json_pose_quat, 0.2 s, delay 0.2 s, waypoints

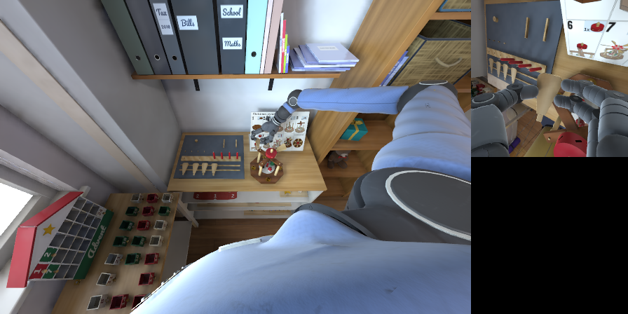R 721 -454 200, 19 42 -89, -21 -86 -46, 31, tips 0 -30 159, 15 28 160, -15 19 160. Base. Head -23 53. Camera 124 -39 978, 55 -23 -80, -39 -92 0
{"arm": {"position": [0.721, -0.454, 0.200], "rotation": [0.229, -0.963, 0.126, -0.067], "gripper": 0.031, "thumb": [0.000, -0.030, 0.159], "index": [0.015, 0.028, 0.160], "middle": [-0.015, 0.019, 0.160]}, "base": [0.000, 0.000, 0.000], "head": [-0.403, 0.926]}

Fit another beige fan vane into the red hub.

{"arm": {"position": [0.714, -0.525, 0.196], "rotation": [0.310, -0.938, 0.126, -0.090], "gripper": 0.017, "thumb": [0.000, -0.024, 0.157], "index": [0.015, 0.024, 0.159], "middle": [-0.015, 0.014, 0.158]}, "base": [0.000, 0.000, -0.001], "head": [-0.401, 0.925]}
